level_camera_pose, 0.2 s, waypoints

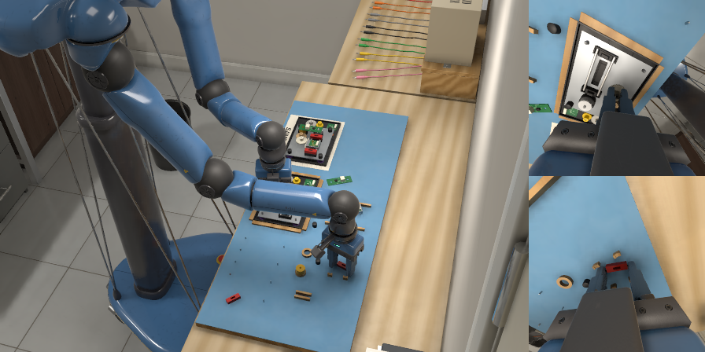R 108 1367 1062, 0 100 0, 80 0 -60, 41. L -57 1344 1300, 0 100 0, -100 0 5, 10. Base. Camera 1400, -5 70 72, 100 7 0
R527842516500600500580500440041 L486836575500600500400500505010 B500500500

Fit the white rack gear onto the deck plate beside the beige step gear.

R527842516500600500580500440001 L486836575500600500400500505020
